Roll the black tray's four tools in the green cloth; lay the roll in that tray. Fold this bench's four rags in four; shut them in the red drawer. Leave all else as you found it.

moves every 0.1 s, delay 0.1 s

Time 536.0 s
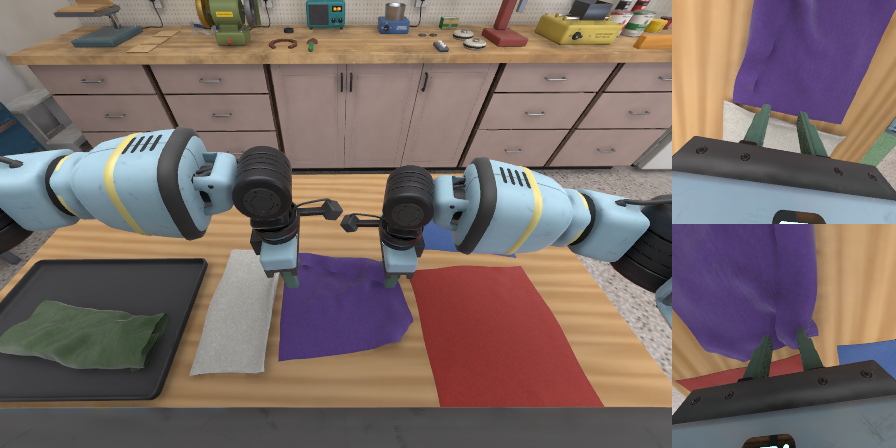C548 R527619317500600500500500600034e600560293 L481607313504600500507500400037e404546296 E500549

R500508499
R500507500
R500505500
R500503501500500500493
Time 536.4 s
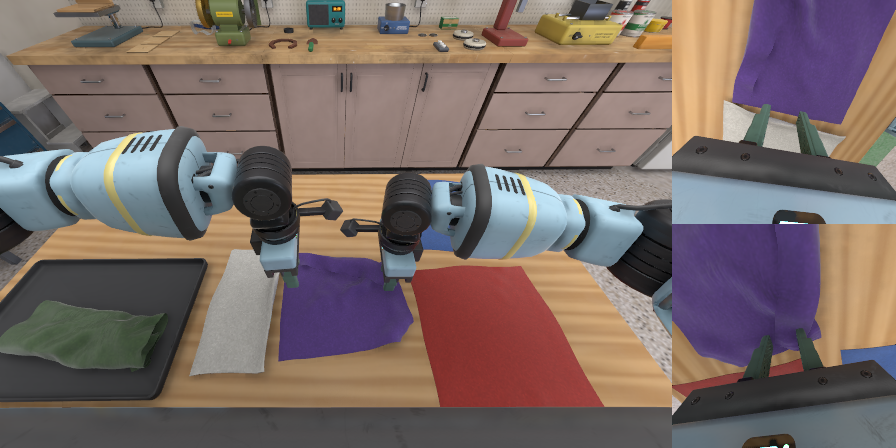C548 R527622316500600500500500600034e600562293 L481607313504600500507500400037e404546296 E500549

hold
R500500502500500500491
R500500503
R500500504500500500492
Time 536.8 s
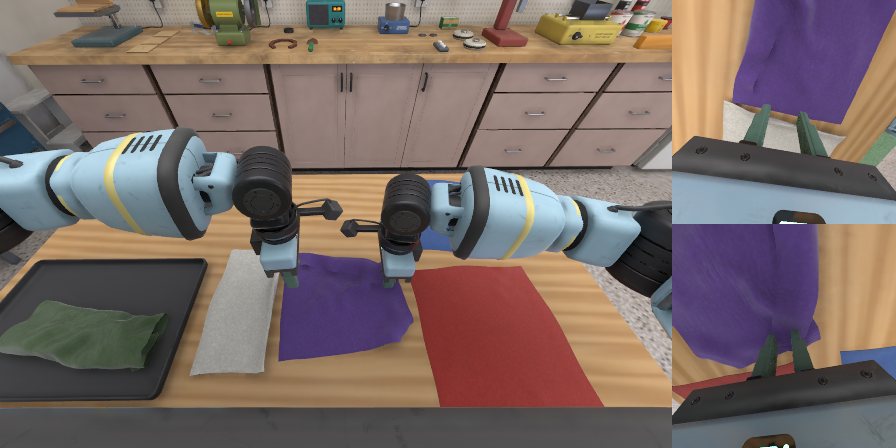C548 R527622317500600500500500600020e600562293 L481607313504600500507500400037e404546296 E500549

R500500503
R500500503500500500494
R500500504500500500488
R500500505
